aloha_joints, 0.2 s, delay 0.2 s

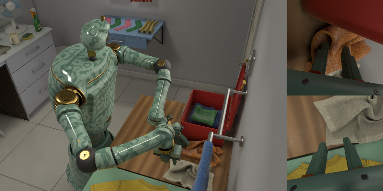R joints 90 48 -69 90 -126 107 -83, 588 -252 112, 9 24 -97, 100 -4 8, 30. L joints 103 -3 -116 84 -165 83 170, 618 -65 30, 75 -3 -66, 65 -8 75, 24. Torso joints 211. Base. Camera 752 -948 1026, -29 74 -61, 94 34 -4
[1.801, -0.051, -2.020, 1.468, -2.881, 1.441, 2.967, 0.21, 1.575, 0.846, -1.199, 1.571, -2.194, 1.862, -1.446, 0.27, 0.211, 0.000, 0.000, 0.000]

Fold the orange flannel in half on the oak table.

[1.821, -0.066, -2.050, 1.467, -2.852, 1.441, 2.969, 0.24, 1.572, 0.846, -1.199, 1.570, -2.194, 1.859, -1.446, 0.27, 0.213, 0.000, 0.000, 0.000]
